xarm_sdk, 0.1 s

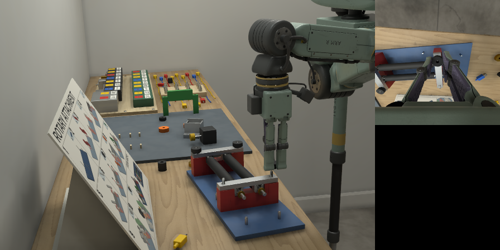R 626 429 108, 0 0 -100, 11 99 0, 23. Base. Camera 1058 1336 483, -26 -92 -29, -96 29 -5
arm.set_servo_cartesian([626.1, 429.2, 107.8, 180.0, 0.0, 173.6])
arm.set_gripper_position(160)
base.move(0.0, 0.0, 0.0)

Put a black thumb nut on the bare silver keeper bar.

arm.set_servo_cartesian([628.2, 428.5, 105.8, 180.0, 0.0, 173.6])
arm.set_gripper_position(120)
